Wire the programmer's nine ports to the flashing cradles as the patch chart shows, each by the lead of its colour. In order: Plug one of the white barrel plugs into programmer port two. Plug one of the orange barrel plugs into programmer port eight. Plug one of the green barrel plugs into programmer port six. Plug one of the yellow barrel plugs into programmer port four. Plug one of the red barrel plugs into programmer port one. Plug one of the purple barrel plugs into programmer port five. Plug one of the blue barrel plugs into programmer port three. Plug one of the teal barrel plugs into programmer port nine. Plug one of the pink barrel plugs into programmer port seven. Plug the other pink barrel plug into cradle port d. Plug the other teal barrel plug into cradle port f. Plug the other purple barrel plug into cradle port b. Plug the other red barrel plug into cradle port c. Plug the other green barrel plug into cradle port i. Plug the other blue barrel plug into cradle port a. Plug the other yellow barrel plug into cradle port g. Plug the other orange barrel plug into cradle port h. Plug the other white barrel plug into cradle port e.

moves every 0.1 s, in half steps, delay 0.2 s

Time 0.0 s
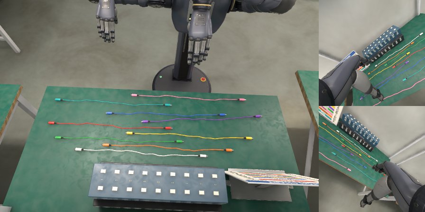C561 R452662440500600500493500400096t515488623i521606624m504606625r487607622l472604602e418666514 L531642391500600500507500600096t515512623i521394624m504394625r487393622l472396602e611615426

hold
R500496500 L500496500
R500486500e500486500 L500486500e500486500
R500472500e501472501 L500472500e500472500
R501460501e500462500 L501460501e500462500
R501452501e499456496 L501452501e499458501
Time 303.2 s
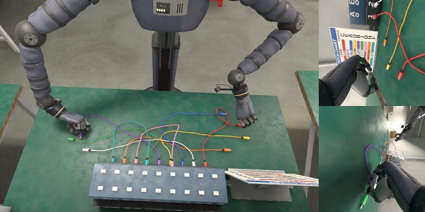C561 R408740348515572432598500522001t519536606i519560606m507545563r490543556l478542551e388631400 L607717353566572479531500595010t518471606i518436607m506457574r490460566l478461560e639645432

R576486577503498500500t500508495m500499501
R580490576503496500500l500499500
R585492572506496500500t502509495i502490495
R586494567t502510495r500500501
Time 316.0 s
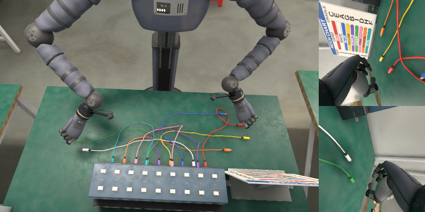C561 R400721340432572513481500402009t518530606i518564607m506543574r490540566l479539560e390641406 L612726359569572500500500600010t518471606i518436607m506457574r490460566l478461560e631656434

R483510505499506501500
R496504501
R501500499500500500500
hold
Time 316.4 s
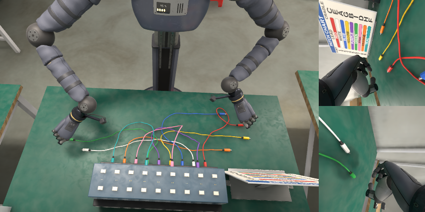C561 R391726342433572519472500404009t518530606i518564607m506543574r490540566l479539560e390642407 L612727359569573502497500600010t518471606i518436607m506457574r490460566l478461560e631656434

L497502500
L492514500
L485528498499502499500
L482542498499506499500
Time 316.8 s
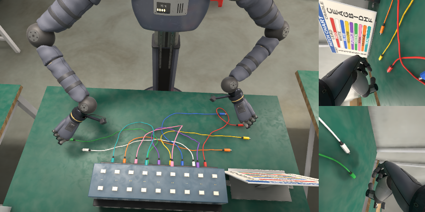C561 R392726341433572519472500404009t518530606i518564607m506543574r490540566l479539560e390642407 L612727359569572502497500600010t518471606i518436607m506457574r490460566l478461560e631656434

L483548499499508499500
L487544501500506500500
L494534500
L499530499
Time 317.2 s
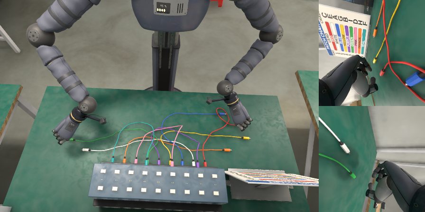C561 R392726341433572519472500404009t518530606i518564607m506543574r490540566l479539560e390642407 L609735359570572499501500600010t518471606i518436607m506457574r490460566l478461560e626661434

L497528500
L499522501
L500516500
L500510500
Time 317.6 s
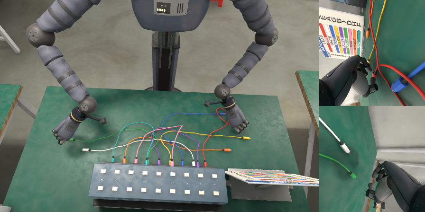C561 R392726341433572519472500404009t518530606i518564607m506543574r490540566l479539560e390642407 L608742359570572499502500600010t518471606i518436607m506457574r490460566l478461560e623664434

hold
hold
Lt501496500i501504500
R500500500 L501508501t501495500
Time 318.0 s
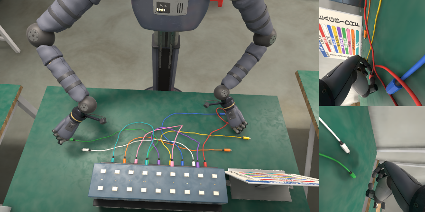C561 R392726342433572519472500404009t518530606i518564607m506543574r490540566l479539560e390642407 L608744359570572498502501600009t517471606i518436607m506457574r490460566l478461560e622665434

L501512501i501505500
L501514504
L500516506i500504501
hold
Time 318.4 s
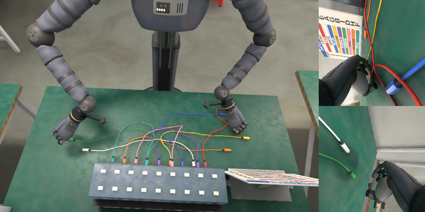C561 R391726342433572519472500404009t518530606i518564607m506543574r490540566l479539560e390642407 L608744358570572498502501600004t517467606i518438607m506457574r490460566l478461560e622665434

L500518506t501498501i500504501
Lt501497501i501504501
Lt501502501i500504501
Lt501498499i500503499l500500499
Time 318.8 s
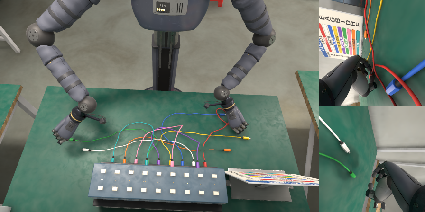C561 R391726342433572519472500404009t518530606i518564607m506543574r490540566l479539560e390642407 L608744358570572497502502600002t516466606i518440607m506457574r490460566l478461560e622665433

Lt502490494i502511494m500500498r500500498l501500498
Lt504481489i504517489m500500497r500500497l501500497
Lt504480488i504519489m500500497
Lm500500497r500500497l501500497
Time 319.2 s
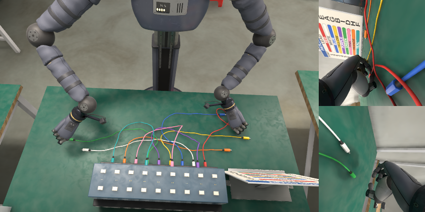C561 R391726342433572519472500404009t518530606i518564607m506543574r490540566l479539560e390642407 L608744358570572497502502600001t517464605i518440606m506456573r490460565l479461559e622665433

Lm500500497r500500497
L498518510i504520488m500500497l500500498
Lm500500497r500500497l500500498
L501502499500500500500
L500506503503500500500m500500497r500499497l500499498
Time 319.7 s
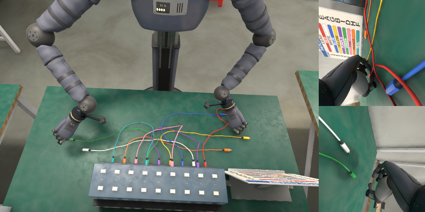C561 R391726342433572519472500404009t518530606i518564607m506543574r490540566l479539560e390642407 L608744358570572497502502600001t517464605i518440606m506456568r490460561l479461555e622665433

L500510508504502499500
L498506510
L498498510t503480487m500499498r500499498l500499499
L497482506
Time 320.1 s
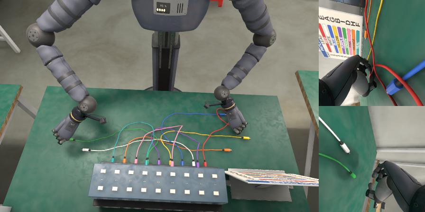C561 R391726342433572519472500404009t518530606i518564607m506543574r490540566l479539560e390642407 L608744358570572497502501600001t517464606i519440607m506456565r490459558l479460553e622665434

L496464498
L483446491501510499500t503483490i503516490m500499499r500499499l500499499
L472436485501522499500t502488493i502512493m500499498l500499498
L460436477501530499500t501491495i501509495
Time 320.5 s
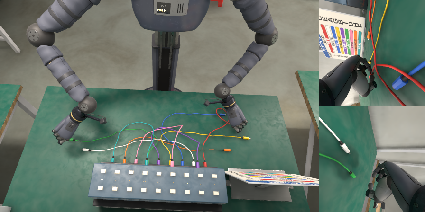C561 R392726342433572519472500404009t518530606i518564607m506543574r490540566l479539560e390642407 L607739358570572498503500600001t517464606i519441607m506455563r490458556l478459552e623664434

L450442472501534499500r499499499
L446452471501538499500i501509495m500500501
L446458471501538499500l500500501
L446464471503538500500t501490494i502510494e514482471
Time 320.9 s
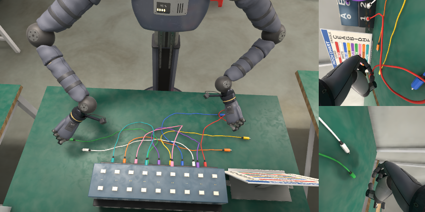C561 R392726342433572519472500404009t518530606i518564607m506543574r490540566l479539560e390642407 L597725352568571482526499597002t517465606i518441607m506454561r490457555l478458550e628659432

L446468471503538500500t501491495i502509495
L447470472501538499500t501490494i502510494
L447472472501538499500t501488493i502512493r500500501
L447474472503538500500t502485491i503514491
